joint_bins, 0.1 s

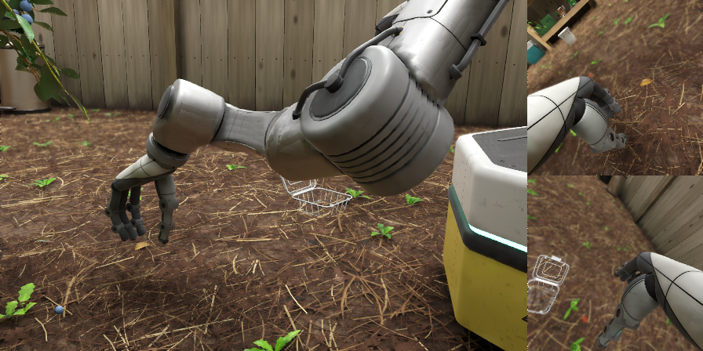R joints 88 47 -89 103 -125 67 -93, 621 -76 346, 0 0 -100, 100 0 0, 104, tips 9 -10 133, 25 112 135, 7 113 135, -11 113 131. L joints -8 42 -6 97 16 -58 48, 485 567 95, -3 -3 -100, -85 -52 4, 40, tips 14 -23 134, 25 -79 135, 6 -80 135, -11 -81 131. Torso joints 135. Camera -268 798 407, 83 -49 -27, -51 -86 1

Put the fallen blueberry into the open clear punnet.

128 128 128 128 128 128 128 255 128 128 128 128 128 128 128 128 128 128 128 128 130 127 131 115 128 133 130 107 129 127 128 128 127 128 128 127 128 128 128 128 128
